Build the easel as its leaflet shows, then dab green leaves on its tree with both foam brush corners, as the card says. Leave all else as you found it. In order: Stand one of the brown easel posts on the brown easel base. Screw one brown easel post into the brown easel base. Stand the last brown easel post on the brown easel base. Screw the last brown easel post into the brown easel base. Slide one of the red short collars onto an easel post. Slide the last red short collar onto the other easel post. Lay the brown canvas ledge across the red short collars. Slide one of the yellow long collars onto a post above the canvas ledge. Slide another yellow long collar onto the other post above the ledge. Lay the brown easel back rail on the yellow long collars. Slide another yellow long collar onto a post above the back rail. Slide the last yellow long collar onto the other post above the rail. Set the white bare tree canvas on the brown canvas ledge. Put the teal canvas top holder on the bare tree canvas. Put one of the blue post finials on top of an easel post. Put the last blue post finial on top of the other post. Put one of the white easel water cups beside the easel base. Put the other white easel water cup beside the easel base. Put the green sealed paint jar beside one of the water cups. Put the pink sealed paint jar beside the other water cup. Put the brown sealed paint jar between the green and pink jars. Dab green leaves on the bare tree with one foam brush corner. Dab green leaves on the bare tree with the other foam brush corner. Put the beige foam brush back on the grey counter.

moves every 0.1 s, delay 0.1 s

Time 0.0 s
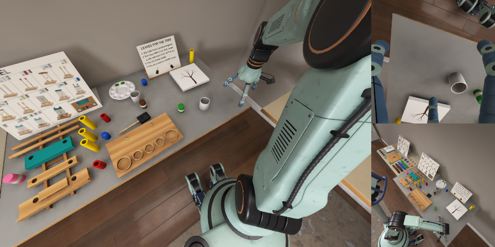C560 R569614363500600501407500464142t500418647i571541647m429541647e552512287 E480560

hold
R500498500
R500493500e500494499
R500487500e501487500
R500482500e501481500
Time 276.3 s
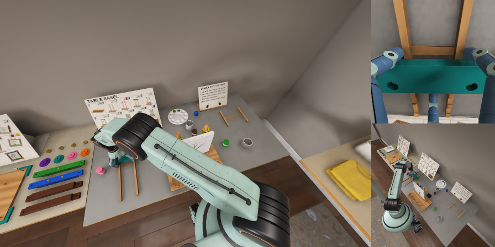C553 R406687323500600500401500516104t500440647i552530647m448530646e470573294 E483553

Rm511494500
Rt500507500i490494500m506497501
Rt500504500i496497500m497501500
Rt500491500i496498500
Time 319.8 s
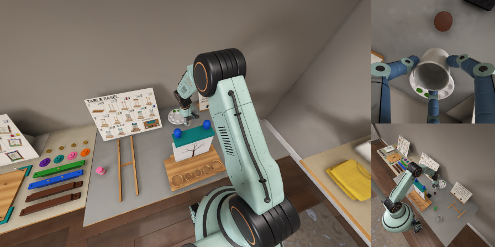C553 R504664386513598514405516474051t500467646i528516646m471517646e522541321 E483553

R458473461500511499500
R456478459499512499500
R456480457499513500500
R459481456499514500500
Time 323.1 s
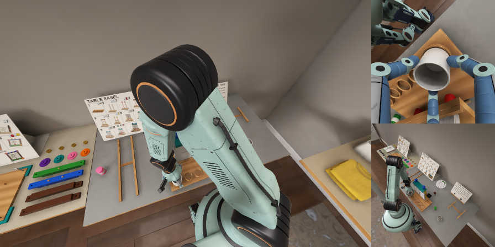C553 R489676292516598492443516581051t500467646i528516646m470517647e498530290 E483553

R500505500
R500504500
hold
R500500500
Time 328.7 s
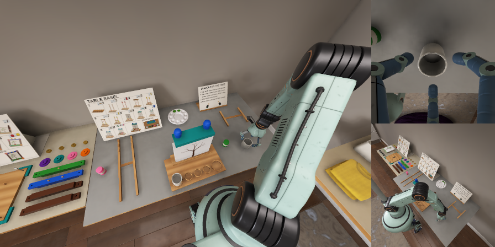C553 R606676353500600500598500478070t500457646i537522647m463522647e582538317 E483553

R500517500
R500510500
hold
hold
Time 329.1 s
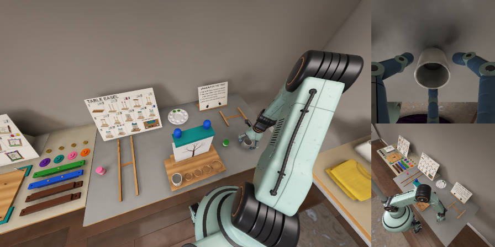C553 R606684353500600500598500479070t500457646i537522647m463522647e584543321 E483553

hold
Rt500505500i496498500m504498500
hold
Rt500505500i496498500m504498500
Rt500505500i496497500m504497500
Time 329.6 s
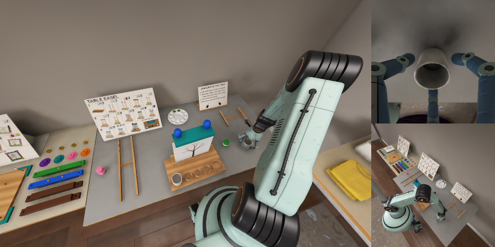C553 R606684353501600501598500479065t500460647i535520647m465520647e584543321 E483553

Rt500505500i496497500m504497500
Rt500505500i496497500m505497500
Rt500505500i496498500m505498500
Rt500499500i495498500m501500500
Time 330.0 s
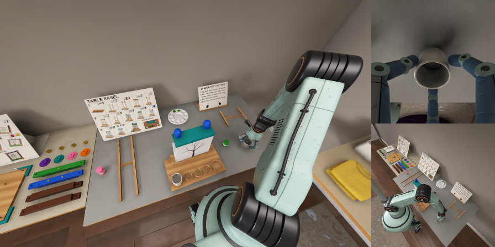C553 R606684353501600501598500479054t500466647i531517647m469518647e584543321 E483553

Rt500501500i499500500m502499500
Rt500505499i495497498m506496498
Rt500509498i491495497m511493497
Rt500510497i489493496m513492496
R500496500
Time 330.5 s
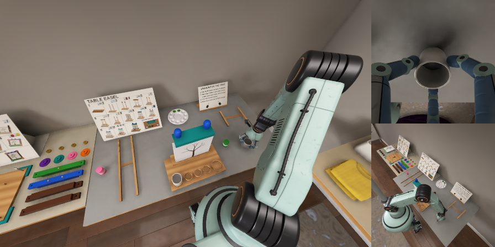C553 R606684353501600501598500479051t500467647i529516646m470517647e584543321 E483553

R500489500
R500484500i489494497
R500483500
R500488499
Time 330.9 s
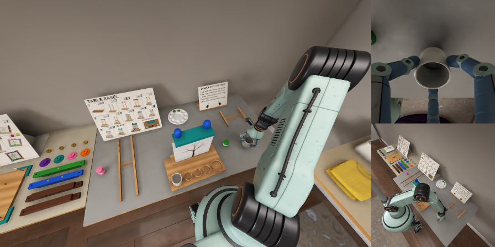C553 R606678353501600501598500479050t500467647i529516646m471517647e583540319 E483553

R500494500
hold
hold
hold
R501491499
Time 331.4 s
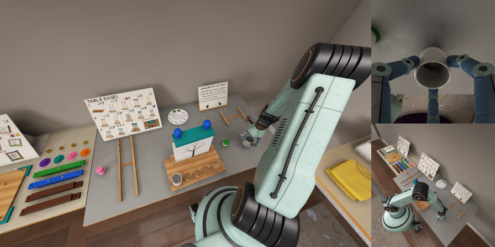C553 R606676353501600501598500479050t500467647i529516646m471517647e582538317 E483553

R503480499
R506466499
R510456499499501500500
R513448499499504501500
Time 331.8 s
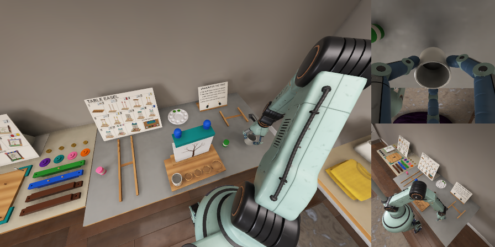C553 R607667352501600501598500479050t500467647i529516646m471517647e580532312 E483553

R516443498499507501500
R518440498499509500500
R518441498499511500500
R517446499499510500500
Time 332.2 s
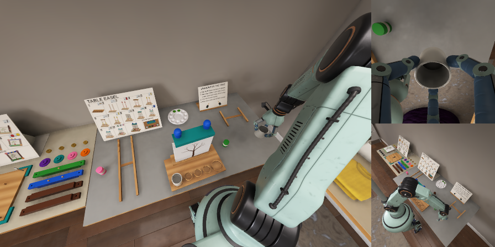C553 R613643352500600500595500470050t500467647i528516646m471517647e576522300 E483553

R515455499498508501500
R511467500499505501500i489495496m511492496
R507479500499503500500
R503490500
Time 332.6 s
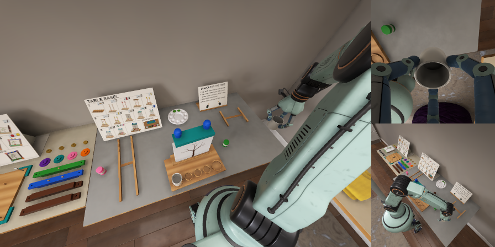C553 R620623351499600499591501459050t500467647i528516646m471517647e574517292 E483553

hold
hold
R500500500
hold
Ri491494497 B500502500
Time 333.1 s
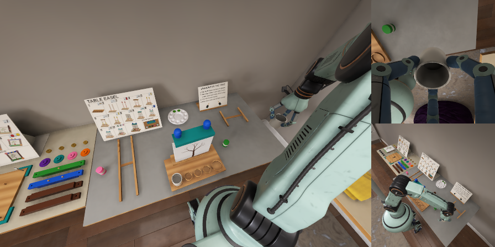C553 R621620351499600498591500458050t500467647i528516646m470517647e574517292 E483553

B499505500
B498509500
B497514500
B497517500
